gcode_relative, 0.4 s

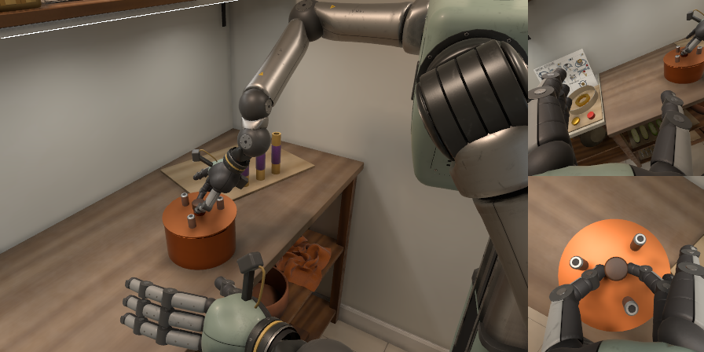R 599 -58 146, 60 9 -80, 35 -93 15, 26, tips 0 -22 144, 23 89 140, 0 21 146, -23 77 145. L 391 379 307, 91 -38 -16, -41 -82 -39, 126, tips 0 76 145, 23 -74 147, 0 -74 147, -23 -74 147. Base. Camera 151 740 722, 29 -83 -48, -94 -33 1

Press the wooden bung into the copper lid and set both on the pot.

T1 G91 G1 X-0.2 Y1.0 Z-8.4 A3.1 B-0.1 C-0.1 S10.7
T2 G91 G1 X0.1 Y0.2 Z-0.1
